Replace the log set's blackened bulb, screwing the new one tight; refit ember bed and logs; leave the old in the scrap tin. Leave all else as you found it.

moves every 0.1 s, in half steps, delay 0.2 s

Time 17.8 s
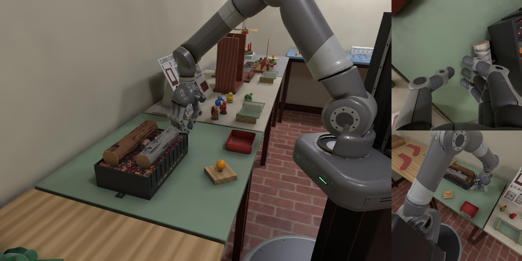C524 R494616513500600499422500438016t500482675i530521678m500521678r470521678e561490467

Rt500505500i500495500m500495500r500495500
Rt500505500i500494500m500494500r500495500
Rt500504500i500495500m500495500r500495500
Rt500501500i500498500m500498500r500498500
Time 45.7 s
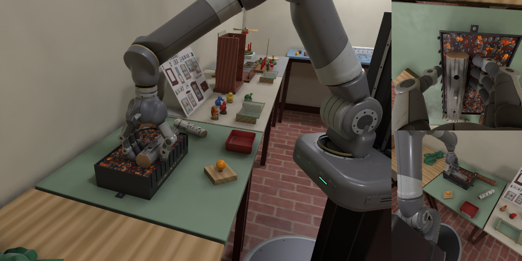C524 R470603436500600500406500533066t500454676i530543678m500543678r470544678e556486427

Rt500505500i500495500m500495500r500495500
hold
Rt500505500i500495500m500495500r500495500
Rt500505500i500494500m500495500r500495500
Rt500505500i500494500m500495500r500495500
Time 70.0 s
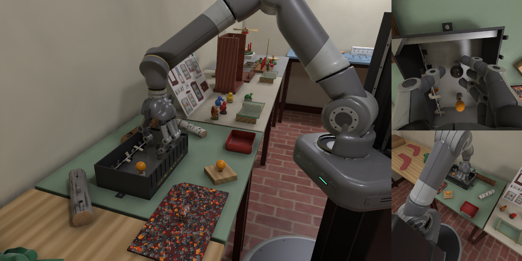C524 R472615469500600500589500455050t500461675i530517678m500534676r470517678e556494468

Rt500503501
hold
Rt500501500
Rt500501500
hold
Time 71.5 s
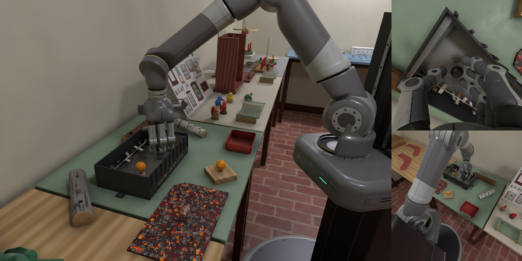C524 R472615470500600500523500403044t500465676i530517678m500533678r470517678e554492462

R500500500502606501500
R503498499500606500500
R502500501500608500500
R500500500500608500500
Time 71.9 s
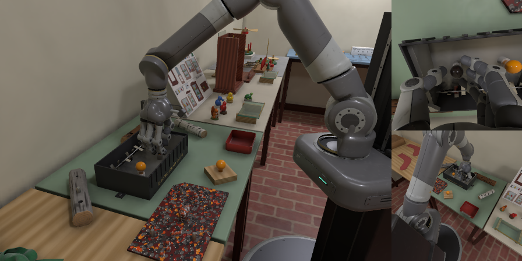C524 R472615470500600500445500417044t500465676i530517678m500533678r470517678e553491455

R498500499499606502500
R500500500499606502500
R502500501500606500500
R500500500500606500500
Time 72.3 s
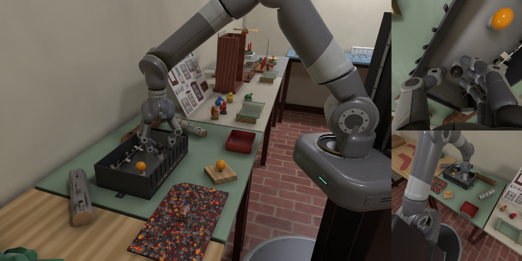C524 R472615470500600500401500485044t500465676i530517678m500533678r470517678e551490449

R500500500500606500500
R500500500500606500500
R500500500500606500500
R500500500500606500500
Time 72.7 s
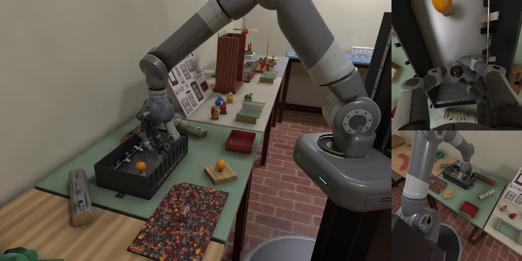C524 R472615470500600500422500562044t500465676i530517678m500533678r470517678e550491443

R500498500500606500500e493504474
R500500500502606501500
R500500500502606501500
R501500498500606500500
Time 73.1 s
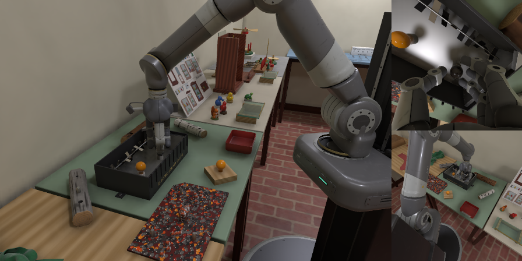C524 R472615470500600499492501600044t500465676i530517678m500533678r470517678e548491436

R500500500500606500500
R500500500500606500500
R500500500500606500500
R500500500500606500500
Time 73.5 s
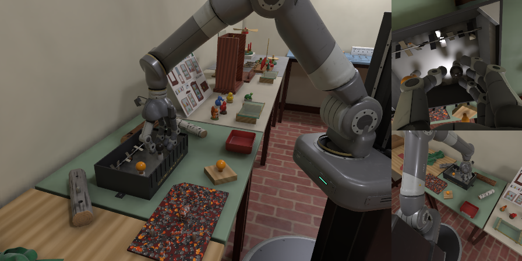C524 R472615470500600500568500573044t500465676i530517678m500533678r470517678e546493428

R500500500500606500500
R500500500502606501500e488518464
R500500500502606501500
R502500501500602500500
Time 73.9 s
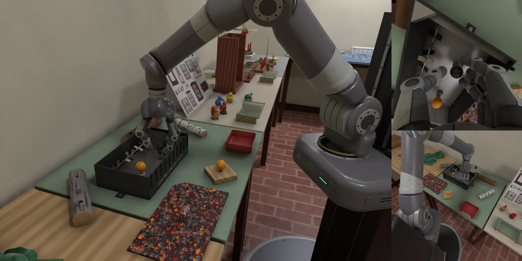C524 R472615470500600499600500500044t500465676i530517678m500533678r470517678e543497420

R501502498500596500500
R500500500500572500500e482534455
R500500500500544500500e482538457
R500500500500520500500
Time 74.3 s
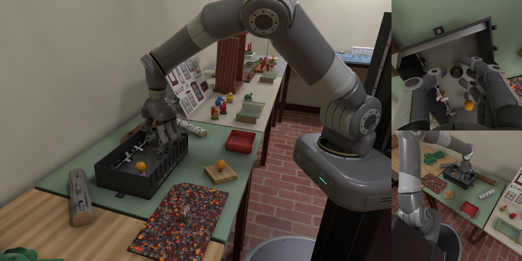C524 R472615469500600500571500429044t500465676i530517678m500533678r470517678e540502411

R500500500500506500500
hold
hold
Rt500510500m500490500
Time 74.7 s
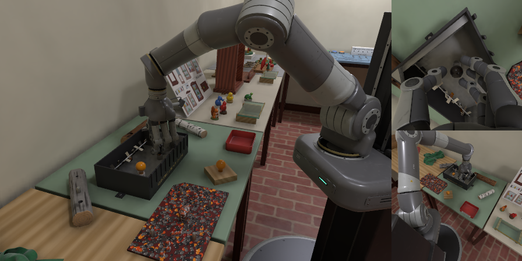C524 R472615469500600500554500416044t500465676i530517678m500533678r470517678e537507405

Rm500484496
Rt500509500m500484495
Rm500484495
Rt500505500m500485494
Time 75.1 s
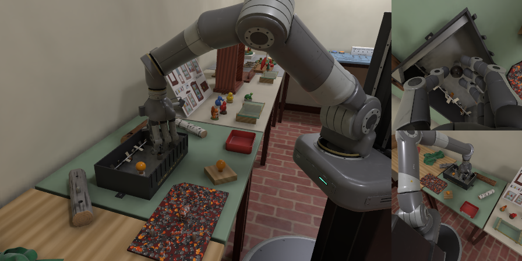C524 R472615469500600500554500416029t500472676i530517678m500524677r470517678e537507405

Rt500508499m500485494
Rt500510499
Rt500512497
Rt500514496
Rt500515495
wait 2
R502500501500484500500e496508492
R502500501500464500500e496508492
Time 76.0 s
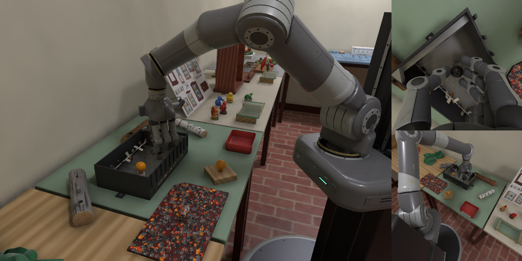C524 R472615470500600500554500416026t500475677i530517678m500524676r470517678e537507405

R501500498501440498500
R502500501501418498500e514468537
R502500501498402499500
R502500501498396499500
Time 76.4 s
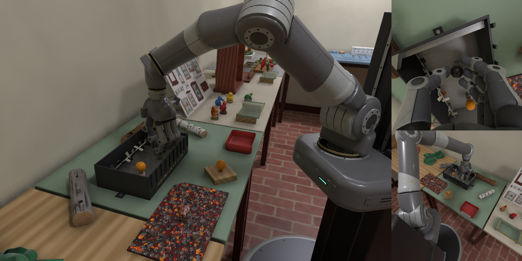C524 R472615470500600501580500440026t500475677i530517678m500524676r470517678e537507405

R502500501500394500500
R502500501500392500500
R502500501500392500500
R502500501501394498500
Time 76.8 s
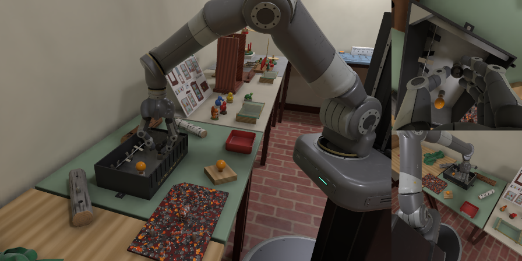C524 R472615469500600500599500515025t500475677i530517678m500524676r470517678e541499416

R502500501501394498500
R502500501500394500500
R502500501500394500500
R501500503500392500500
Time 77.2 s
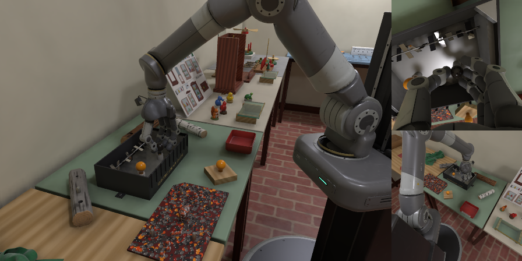C524 R472615469500600500556500583025t500475676i530517678m500524676r470517678e544495424

R501500503500392500500
R501500503500394500500
R499500502501394498500
R499500502501394498500
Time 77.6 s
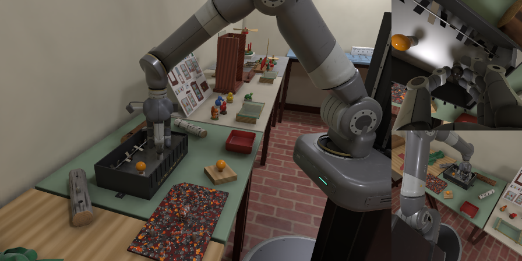C524 R472614469499600500476500597025t500475676i530517678m500524676r470517678e547492432

R499500502500394500500
R499500502500394500500
R499500502500394500500
R499502502500392500500
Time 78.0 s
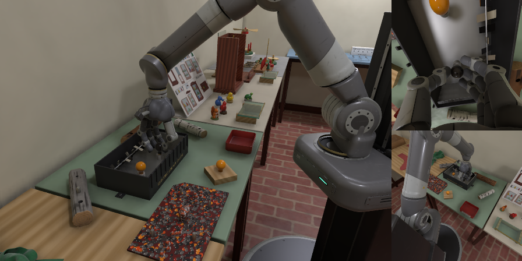C524 R472614469500600500413500549025t500475676i530517678m500524676r470517678e549491439

R499502502500392500500
R497500501501394498500
R498500499501394498500
R500502500498394499500
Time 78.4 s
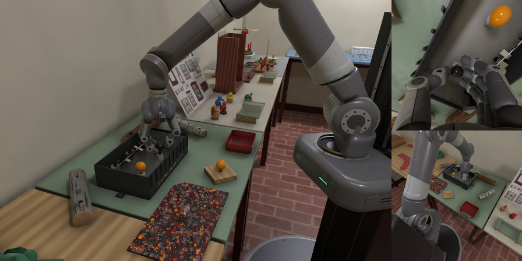C524 R472614470500600500405500469025t500475676i530517678m500524676r470517678e551490446

R500502500498394499500
R498500499500394500500
R498500499500394500500
R501502498500394500500
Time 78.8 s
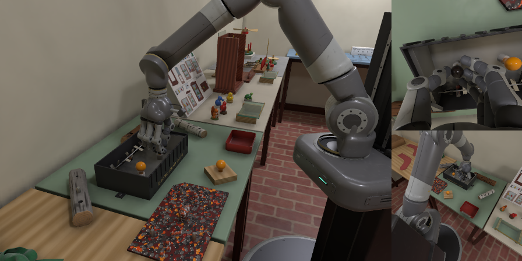C524 R472614470500600500458500409025t500476676i530517678m500525676r470517678e553490453

R501502498500394500500
R501500498501394498500
R501500498501396498500
R501502498500402500500
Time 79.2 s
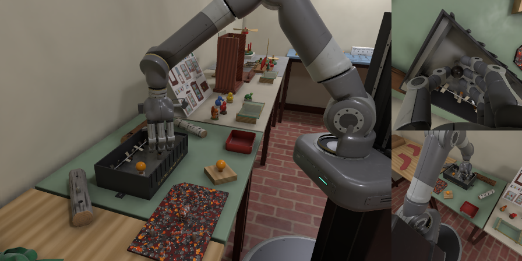C524 R472614470500600500538500407025t500476676i530517678m500524676r470517678e554491459

R503502499500426500500
R502502501498452499500
R502502501498476499500
hold
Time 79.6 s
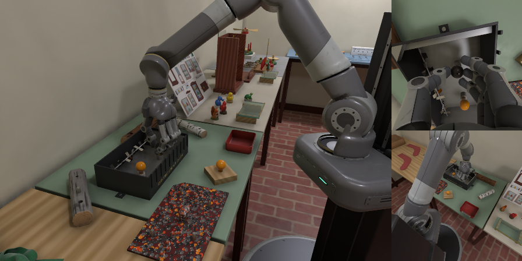C524 R472614470499600500586501449025t500476676i530517678m500524676r470517678e556492464

hold
Rt500490500m500505500
Rt500484499m500509499
hold
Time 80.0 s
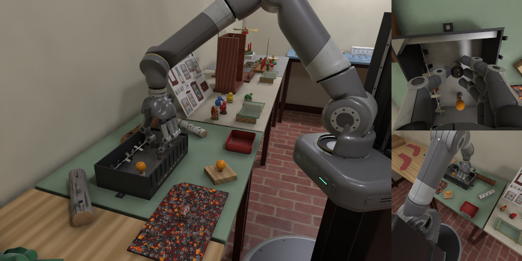C524 R472614470499600500589500455026t500475676i530517678m500525676r470517678e556492465

R500500500t500486499m500510500
Rt500497500m500503502
Rt500503500m500500502
Rt500506500
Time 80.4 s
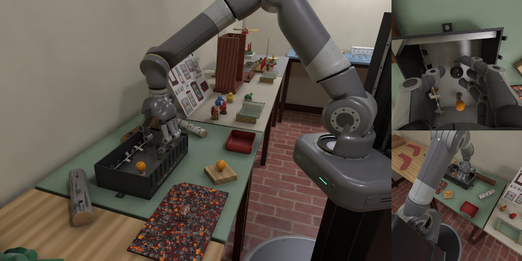C524 R472614470500600500589500454051t500459676i530517678m500534676r470517678e556492465

Rm500498501
hold
hold
hold
R500500500500514500500
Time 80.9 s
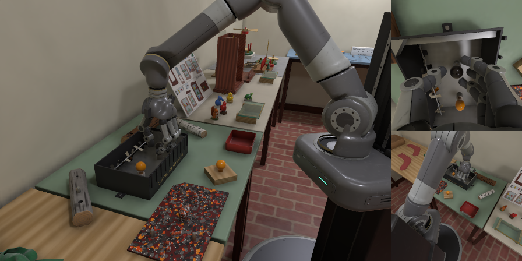C524 R472614470500600500589500454045t500464676i530517678m500533678r470517678e556492465

R500500500500534500500
R500500500500562500500
R501500498500588500500
R500500500500600500500
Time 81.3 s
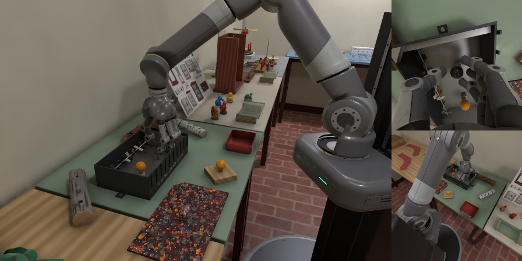C524 R472614470500600500579500438045t500464676i530517678m500533678r470517678e556492464

R500500500500604500500
R500498500500608500500
R500498500500608500500
R500500500500606500500
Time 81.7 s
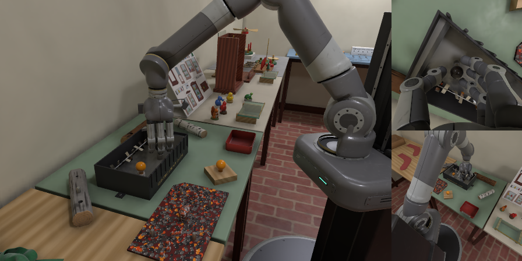C524 R472614470500600500513500401045t500465676i530517678m500533678r470517678e554491458

R500500500500606500500
R500500500500606500500
R500500500500606500500
R500500500500606500500
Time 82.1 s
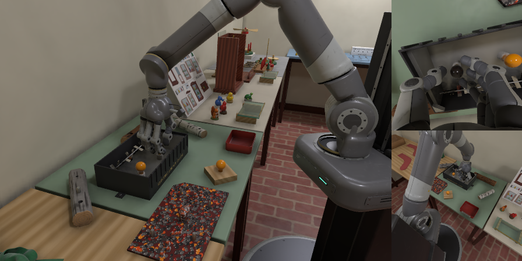C524 R472614470500600500436500423045t500465676i530517678m500533678r470517678e553490452

R500500500500606500500
R500500500500606500500
R500500500500606500500
R502500501500606500500
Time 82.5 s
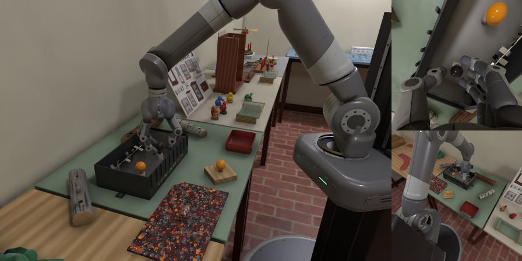C524 R472614470500600500400500495045t500465676i530517678m500533678r470517678e551490446

R503500499500606500500
R500500500500606500500
R500500500500606500500
R500500500502606501500
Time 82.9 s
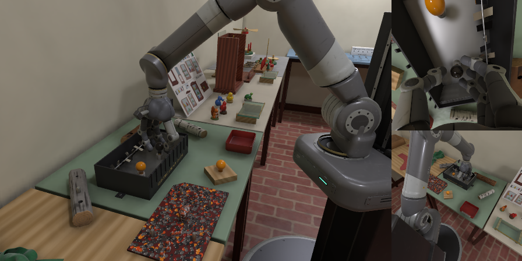C524 R472614469500600500428500570045t500465676i530517678m500533678r470517678e549491439

R500500500502606501500
R500500500500606500500
R500500500500606500500
R500500500500606500500
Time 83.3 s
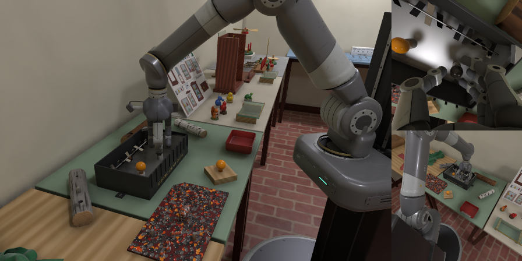C524 R472614470500600500502500600045t500465676i530517678m500533678r470517678e547492432

R501500498500606500500
R500500500500606500500e491512467
R500500500502606501500
R500500500502608501500
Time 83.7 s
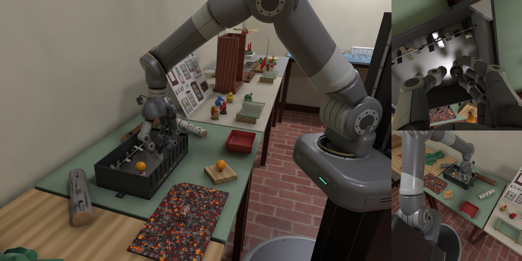C524 R472614469500600500575500566045t500465676i530517678m500533678r470517678e544495424

R500500500500606500500
R500500500500606500500
R500500500500606500500
R500500500500602500500
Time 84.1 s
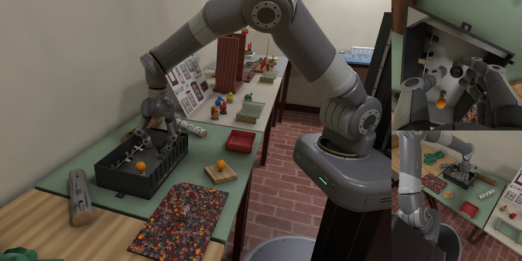C524 R472614470500600500600500490045t500465676i530517678m500533678r470517678e542499416

R500500500500594500500
R500500500500572500500e483538458
R500500500500546500500e482542457
R500502500500522500500
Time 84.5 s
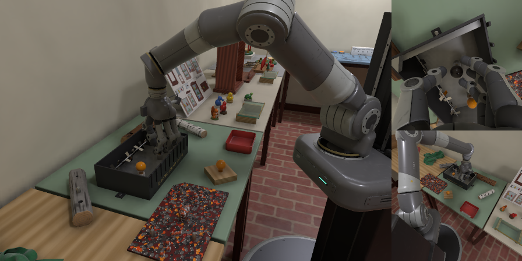C524 R472614469500600500566500425045t500465676i530517678m500533678r470517678e538506406

hold
hold
hold
Rt500510500m500490500
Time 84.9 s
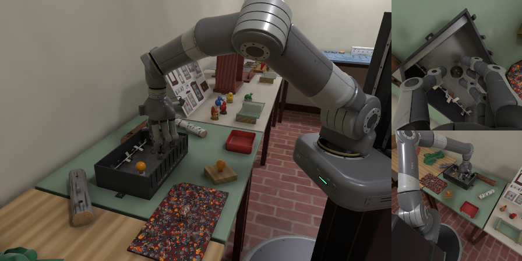C524 R472614470500600500554500416045t500465676i530517678m500533678r470517678e535512401

Rt500511500
hold
Rm500496500
Rt500504500m500496500
Rt500506500m500493499
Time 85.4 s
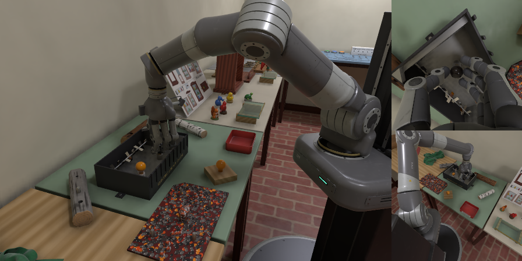C524 R472614470500600500554500416029t500473676i530517678m500525678r470517678e535512401

Rt500507499m500491498
Rt500509499m500489497
Rt500509498m500488497
Rt500510497m500487496
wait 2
R501500498500486500500
R501500498500466500500
R500500500500438500500
R500500500500414500500
